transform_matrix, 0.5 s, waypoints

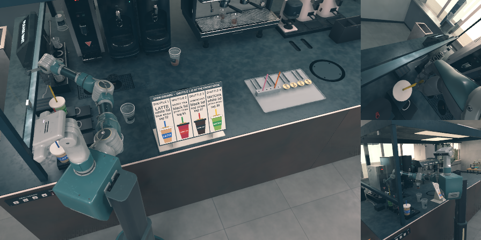R 672 -494 316, 3 4 -100, 87 -49 0, 0, tips 15 39 125, 24 51 125, 6 53 125, -10 41 63, -22 40 57. Base. Camera -466 383 1438, 23 -60 -77, -94 -35 0
matrix: 0.493 0.870 0.026 0.672 0.869 -0.493 0.040 -0.494 0.048 0.003 -0.999 0.316; gripper: 0.000; thumb: 0.015 0.039 0.125; index: 0.024 0.051 0.125; middle: 0.006 0.053 0.125; ring: -0.010 0.041 0.063; little: -0.022 0.040 0.057
base: 0.000 0.000 0.000

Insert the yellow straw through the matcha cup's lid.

matrix: 0.493 0.870 0.025 0.672 0.869 -0.494 0.039 -0.495 0.047 0.002 -0.999 0.263; thumb: 0.015 0.042 0.124; index: 0.023 0.050 0.125; middle: 0.006 0.052 0.124; little: -0.021 0.040 0.057
